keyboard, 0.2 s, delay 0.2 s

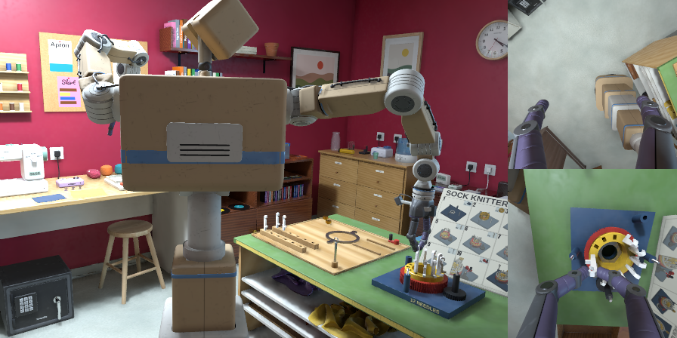R 498 447 1176, 0 100 1, 79 -1 62, 7, tips 0 -12 145, 0 12 146. L -469 175 1597, 0 100 0, 99 0 12, 126, tips 0 75 146, 0 -74 147. Base. Camera 1380, 0 19 98, 100 -2 0

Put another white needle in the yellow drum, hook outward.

R> f2 x7
